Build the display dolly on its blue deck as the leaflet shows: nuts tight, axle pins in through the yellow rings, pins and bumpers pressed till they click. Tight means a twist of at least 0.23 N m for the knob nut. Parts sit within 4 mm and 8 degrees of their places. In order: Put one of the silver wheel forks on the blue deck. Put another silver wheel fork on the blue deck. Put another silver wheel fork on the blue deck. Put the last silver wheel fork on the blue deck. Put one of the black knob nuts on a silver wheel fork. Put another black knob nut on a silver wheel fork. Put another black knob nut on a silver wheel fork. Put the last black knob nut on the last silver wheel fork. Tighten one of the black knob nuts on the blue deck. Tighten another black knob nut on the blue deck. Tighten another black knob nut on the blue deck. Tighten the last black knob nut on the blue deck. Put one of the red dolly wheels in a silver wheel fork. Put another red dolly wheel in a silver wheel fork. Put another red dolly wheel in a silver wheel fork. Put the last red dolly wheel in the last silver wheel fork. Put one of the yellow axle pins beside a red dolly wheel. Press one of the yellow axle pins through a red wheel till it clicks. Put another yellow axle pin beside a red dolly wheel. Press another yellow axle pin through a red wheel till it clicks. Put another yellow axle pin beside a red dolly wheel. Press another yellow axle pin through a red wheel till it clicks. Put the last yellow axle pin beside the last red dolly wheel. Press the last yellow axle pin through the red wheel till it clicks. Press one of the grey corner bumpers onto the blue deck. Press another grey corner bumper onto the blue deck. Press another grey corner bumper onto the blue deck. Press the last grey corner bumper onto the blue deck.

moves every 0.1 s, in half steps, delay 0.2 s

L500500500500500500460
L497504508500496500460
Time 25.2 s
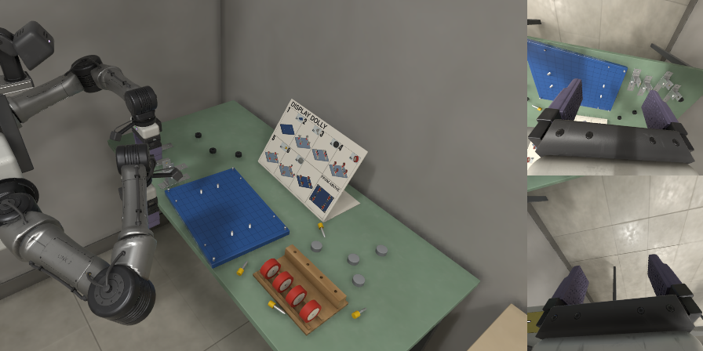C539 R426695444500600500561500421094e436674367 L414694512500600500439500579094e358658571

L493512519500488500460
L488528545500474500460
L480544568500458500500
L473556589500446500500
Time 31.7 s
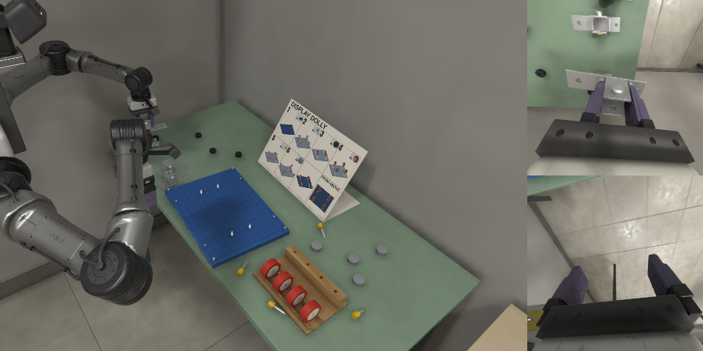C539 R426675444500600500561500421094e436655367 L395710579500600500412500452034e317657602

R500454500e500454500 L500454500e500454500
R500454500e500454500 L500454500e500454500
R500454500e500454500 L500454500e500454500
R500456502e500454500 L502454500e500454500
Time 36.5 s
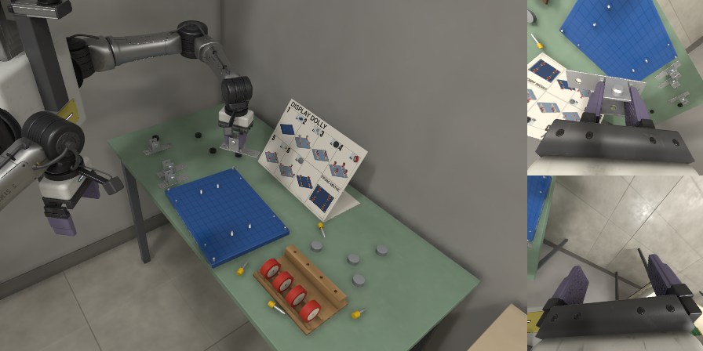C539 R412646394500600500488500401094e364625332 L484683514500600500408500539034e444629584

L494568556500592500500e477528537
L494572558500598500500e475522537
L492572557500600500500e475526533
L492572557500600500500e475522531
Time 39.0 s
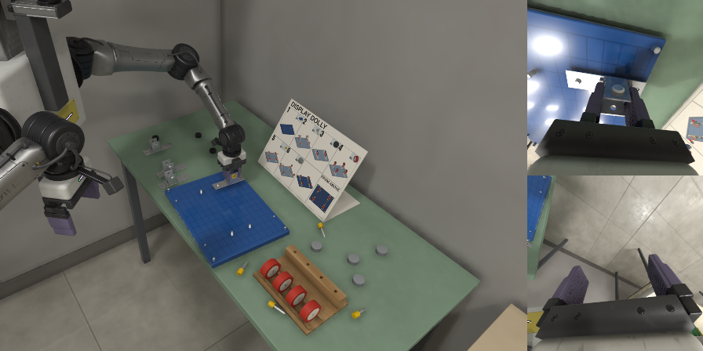C539 R411646394500600500488500401094e364625332 L479749551500600499585500553034e431656598

hold
L500502500500500500514
hold
hold
hold
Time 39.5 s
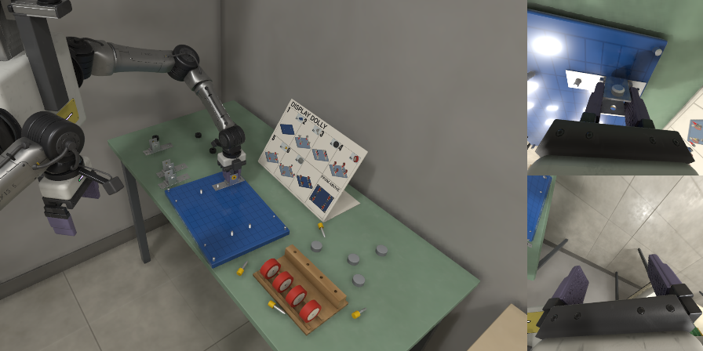C539 R411646394500600500488500401094e364625332 L479750551500600500585500553034e431657598

hold
hold
L500490500
L500472500
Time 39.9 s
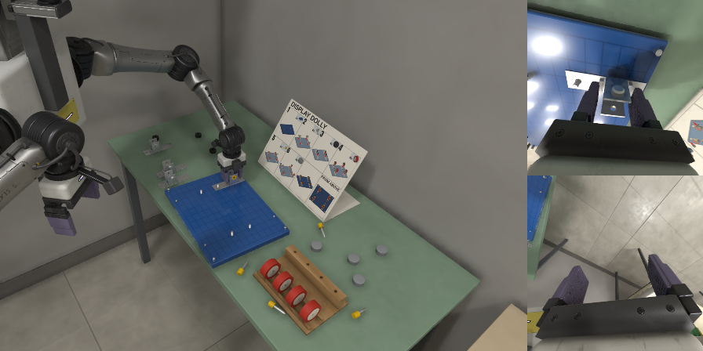C539 R411646394500600500488500401094e364625332 L479750551500600500585500553048e431657598

L490452501e495466520
L471438502500498502500
L439440504500498502504
L400458504500496500500
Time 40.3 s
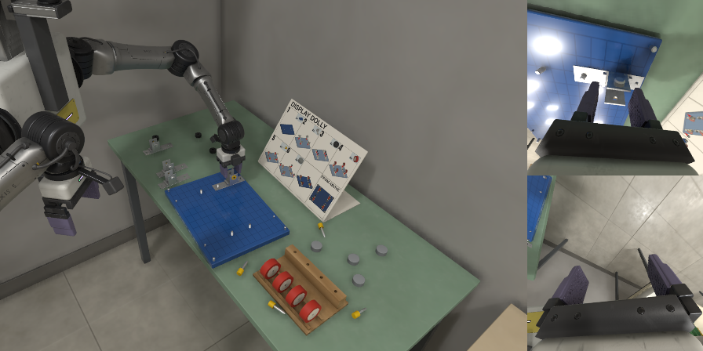C539 R412646394500600500488500401094e364625332 L477743551500600500585500553048e430653600

L376480503500494500500
L368494504500494502500
L368500504500494502500e446494543
L368506504500494502500
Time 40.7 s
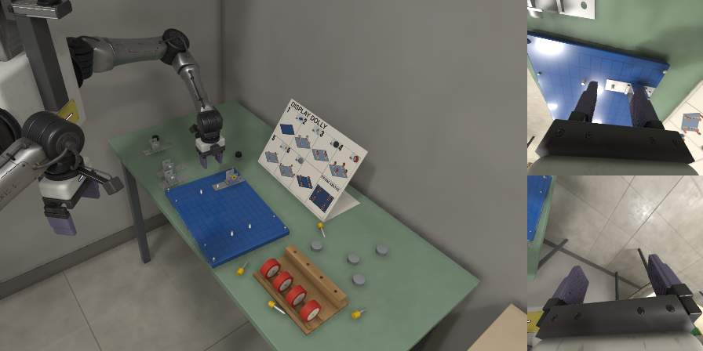C539 R411646394500600500488500401094e364625332 L456735552500600500583500556052e421648611

L374518503
L384536504500496502500
L415544502500496500500
L453544502
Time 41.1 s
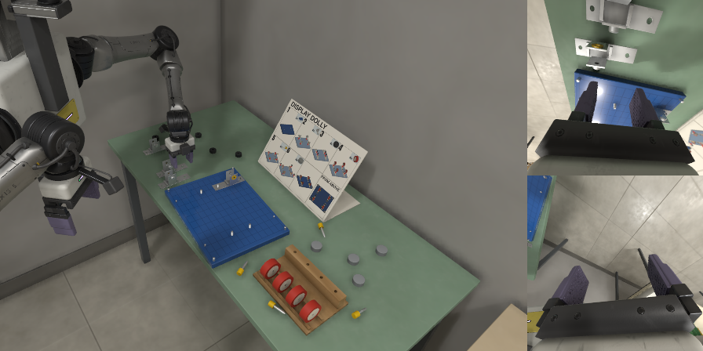C539 R411646394500600500488500401094e364625332 L429737553500600500581500559052e409648619

L484530500
L496514499
hold
hold
